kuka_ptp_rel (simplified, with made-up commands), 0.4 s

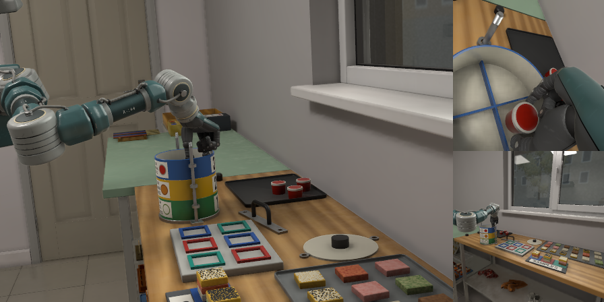R joints 114 123 -101 107 97 -70 -28, 303 -534 983, 0 0 -100, 98 20 0, 29, tips 15 16 124, 15 78 125, 6 43 74, -10 40 65, -22 39 59. Torso joints 683. Base. Camera -713 -1540 1272, 73 66 -18, 66 -75 -7

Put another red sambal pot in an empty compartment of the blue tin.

PTP_REL {A1 -0.48, A2 -0.90, A3 3.11, A4 -0.07, A5 0.81, A6 -2.36, A7 1.14}
GRIP(32.4)
SET_thumb({thumb_x -0.1, thumb_y -2.7, thumb_z 0.0})
SET_index({index_x 0.0, index_y 2.8, index_z 0.0})
